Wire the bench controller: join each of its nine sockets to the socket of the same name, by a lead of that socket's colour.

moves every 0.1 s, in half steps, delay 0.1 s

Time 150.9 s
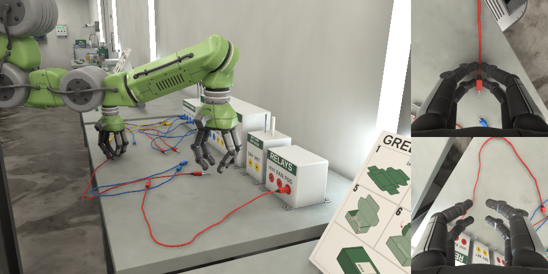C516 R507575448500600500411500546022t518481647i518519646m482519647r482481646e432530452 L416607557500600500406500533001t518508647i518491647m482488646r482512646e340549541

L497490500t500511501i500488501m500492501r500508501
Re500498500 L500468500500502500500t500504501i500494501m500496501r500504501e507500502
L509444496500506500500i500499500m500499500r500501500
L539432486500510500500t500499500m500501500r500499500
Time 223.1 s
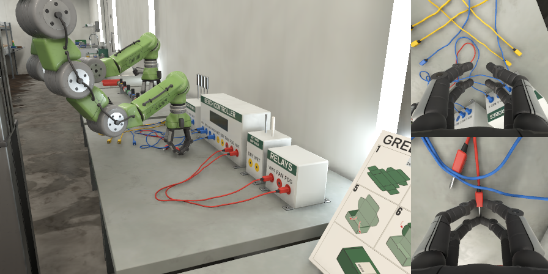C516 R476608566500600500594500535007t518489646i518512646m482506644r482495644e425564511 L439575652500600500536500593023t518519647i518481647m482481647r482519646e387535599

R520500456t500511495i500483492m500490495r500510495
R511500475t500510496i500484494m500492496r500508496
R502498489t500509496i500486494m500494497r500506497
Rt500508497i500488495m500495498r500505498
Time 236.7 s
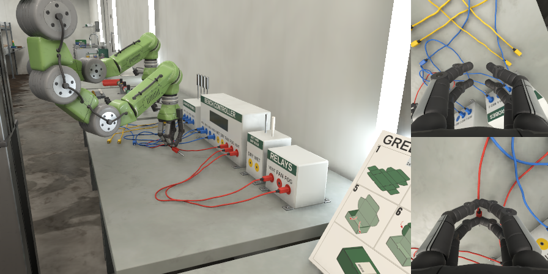C516 R468597560500600501559500581000t518496647i518506648m482505644r482495644e419562506 L439575652500600500536500593023t518519647i518481647m482481647r482519646e387536600

R479494394497496500500
R481496393
R486496392498496501500
R491496393498496501500
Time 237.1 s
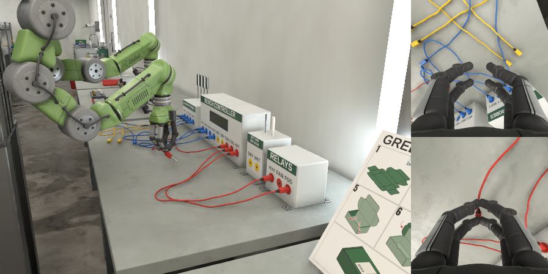C516 R464595538500600501557499582000t518496647i518506648m482505644r482495644e409561491 L439575652500600500536500593023t518519647i518481647m482481647r482519646e387536600

R501496393497496500500
R511498393497496500500
R522498395
R531496396497496500500t500521488
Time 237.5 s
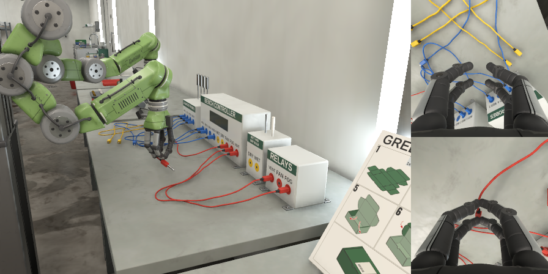C516 R464594516500600501554499584000t518496647i518506648m482505644r482495644e399559484 L439575652500600500536500593023t518519647i518481647m482481647r482519646e387536600

R535496398497496500500
R537496399497496500500e510474503 Le500502500
R537496399498496501500
R537496399499496498500
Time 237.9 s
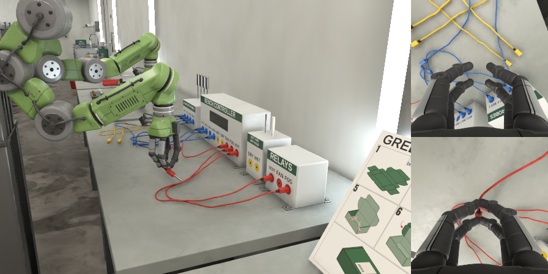C516 R471594495500600501552500585000t518496647i518506648m482505644r482495644e399556484 L439575652500600500536500593023t518519647i518481647m482481647r482519646e387536600

R537498399499496498500
R537494401497496500500
R532494415
R525496435499498498500
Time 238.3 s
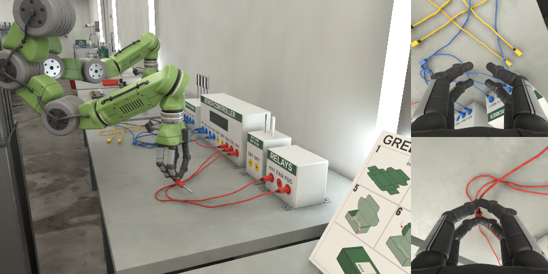C516 R479593474499600501549499587000t518496647i518506648m482505644r482495644e407553483 L439575652500600500536500593023t518519647i518481647m482481647r482519646e387536600

R513498463
R502498486
R498498497497500500500
hold
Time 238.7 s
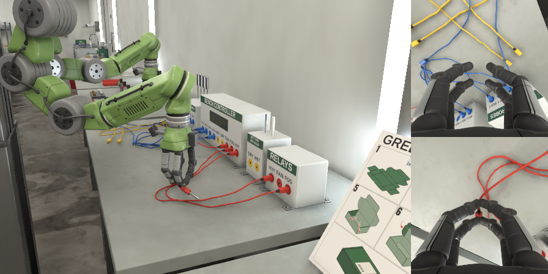C516 R483593465500600501549499587000t518496647i518506648m482505644r482495644e411552481 L439575652500600500536500593023t518519647i518481647m482481647r482519646e387536600

hold
hold
R512504476500502500500
R525508452500504500500
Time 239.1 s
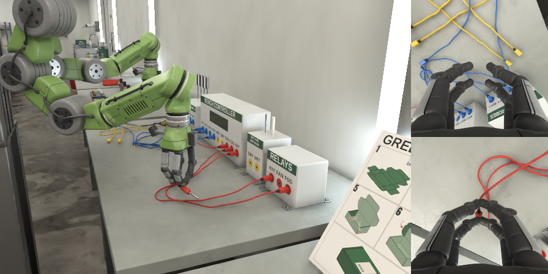C516 R483593465500600500549500587000t518496647i518506648m482505644r482495644e411552481 L439575652500600500536500593023t518519647i518481647m482481647r482519646e387536600

R536514434500506500500
R541520428499508498500
R541530431499508498500
R534536438499506498500
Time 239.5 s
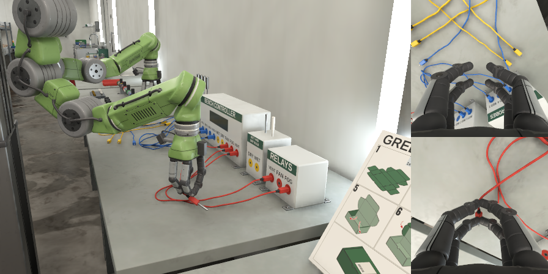C516 R490596453499600500552500585000t518496647i518506648m482505644r482495644e420553477 L439575652500600500536500593023t518519647i518481647m482481647r482519646e387536600

R524536455499504498500
R515530469499504498500
R507518485
Rt500519490i500469482m500481490r500519490
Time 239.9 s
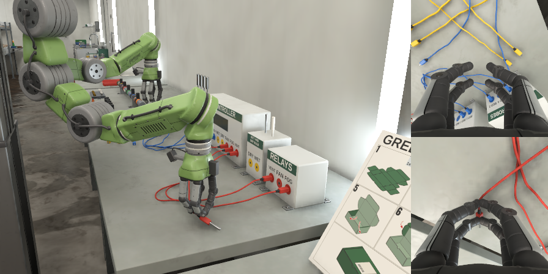C516 R496604443499600500556500583000t518496647i518506648m482505644r482495644e427555472 L439575652500600500536500593023t518519647i518481647m482481647r482519646e387536600

Rt500515493i500475487m500487494r500513494
Rt500514493i500476487m500488494r500512494
Rt500515492i500475486m500486493r500514493
Rt500516491i500473485m500485492r500515492
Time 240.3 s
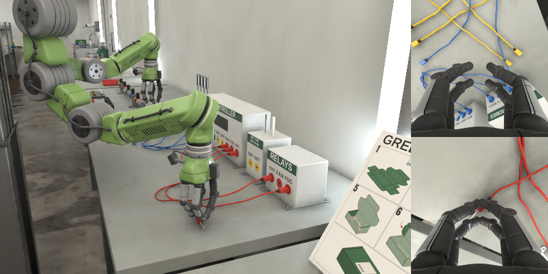C516 R496604442500600500556500583000t518496647i518506648m482505644r482495644e427555472 L439575652500600500536500593023t518519647i518481647m482481647r482519646e387536600

Ri500475485m500484492r500516492
R497498502t500517491i500474484m500482491r500517491
Rt500517490i500472483m500481490r500518490
Rt500511494i500481489m500490495r500510495
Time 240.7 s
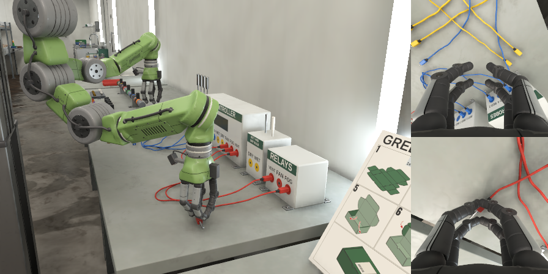C516 R496604442500600500556500583000t518496647i518506648m482505644r482495644e427555472 L439575652500600500536500593023t518519647i518481647m482481647r482519646e387536600

Rt500503498i500492496m500501500r500499500
Rt500502498i500494496m500502500r500498500
Rt500500499i500496497m500503501r500497501
Rt500494499i500504498m500507501r500493501
R500496500t500486500i500513500m500512502r500489502
Rt500485500i500515500m500512501r500489501
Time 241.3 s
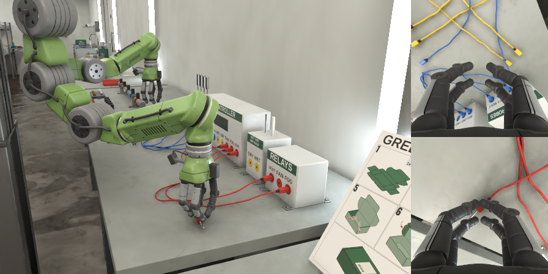C516 R496604442500600500556500583001t518491646i518508646m482511645r482489645e427556472 L439575652500600500536500593023t518519647i518481647m482481647r482519646e387536600

hold
Rt500496500i500505500m500503500
hold
Rt500501500
R497498500i500499500
hold
Rt500501501
